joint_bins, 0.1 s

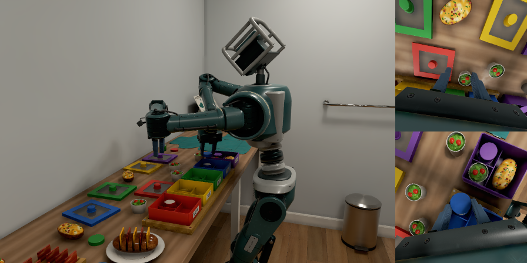R joints 106 11 -112 131 -93 85 -9, 284 -74 96, 20 -27 -94, -80 -60 1, 47. L joints 86 31 -85 98 -94 93 65, 461 102 129, 1 0 -100, -5 -100 0, 46. Torso joints 452. Base. Camera -167 1383 553, 32 -92 -23, -95 -32 -1

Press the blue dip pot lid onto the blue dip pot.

128 128 128 128 128 128 128 87 128 128 128 128 128 128 128 108 128 128 128 128
